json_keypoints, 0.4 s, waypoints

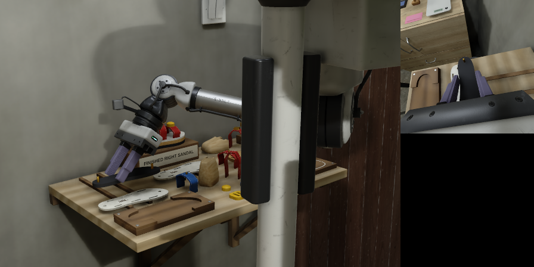R 740 163 907, -14 65 -75, 98 22 0, 37. Base. Camera -417 518 1328, 86 -43 -27, -45 -89 -3
{"arm": {"points": [756.1, 85.2, 997.0, 711.5, 156.5, 906.8, 767.5, 168.8, 907.1]}, "base": [0.0, 0.0, 0.000]}

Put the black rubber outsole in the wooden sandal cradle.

{"arm": {"points": [660.3, 58.4, 994.1, 615.3, 129.3, 904.0, 669.8, 141.7, 903.9]}, "base": [-0.1, -0.2, 0.000]}
